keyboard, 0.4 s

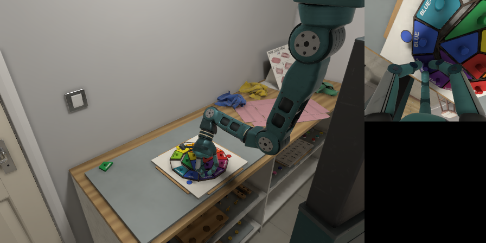R 72 733 818, 4 99 -12, 63 7 77, 17, tips 0 -17 152, 15 9 152, -14 8 152. Base. Camera 785, -2 51 86, 100 4 0

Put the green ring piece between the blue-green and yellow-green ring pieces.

> r12 z5 thumb 0 -1 0
